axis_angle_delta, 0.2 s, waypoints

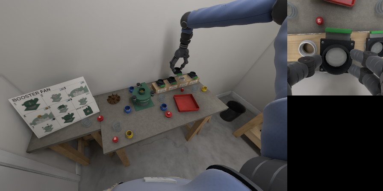R 892 -437 1023, 0 1 -100, -9 100 1, 47, tips 0 -35 176, 15 36 178, -15 35 178. Base. Camera 137 -20 1537, 68 -11 -73, -16 -99 0

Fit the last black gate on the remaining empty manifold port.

position: 1.9 -4.7 -1.3; rotation: -0.14 -0.03 0.99 3.2; gripper: 3.3; thumb: 0.0 1.9 -0.5; index: 0.0 -1.6 -0.3; middle: 0.0 -1.4 -0.3
base: 0.0 0.0 0.0
